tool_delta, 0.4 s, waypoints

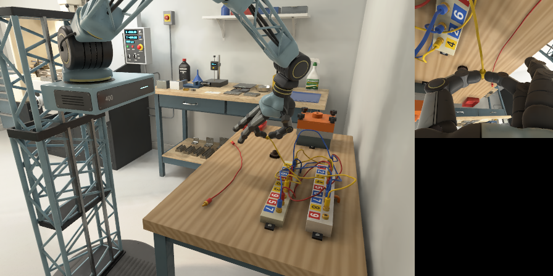R 211 342 939, -15 95 29, -99 -14 -6, 5, tips 0 -18 158, 30 94 176, 0 11 160, -30 108 170. Base. Camera 1350, 0 35 94, 100 0 0

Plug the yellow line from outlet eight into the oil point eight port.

R525497470504535502495t500516490i500500500m500476484r500501500 B500500500
